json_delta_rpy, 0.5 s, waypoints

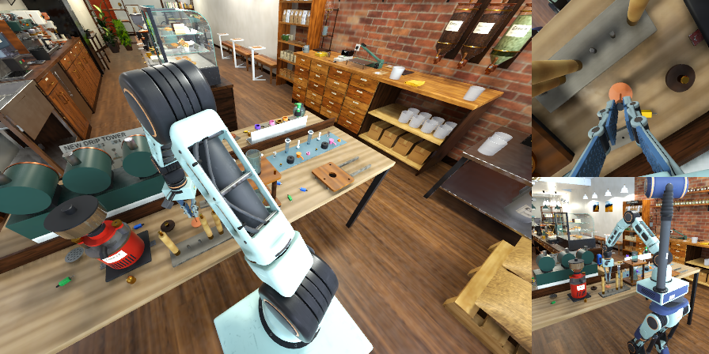R 510 134 92, 1 1 -100, 40 91 1, 12. Base. Head -32 45. Camera -11 92 723, 60 -37 -71, -52 -85 0

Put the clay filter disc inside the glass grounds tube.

{"arm": {"position": {"x": -34.8, "y": -88.6, "z": 152.3}, "rotation": {"roll": -0.4, "pitch": 0.0, "yaw": 0.0}, "grip": 0.00}, "base": {"forward": 0.0, "left": 0.1, "turn_left": 0.0}}
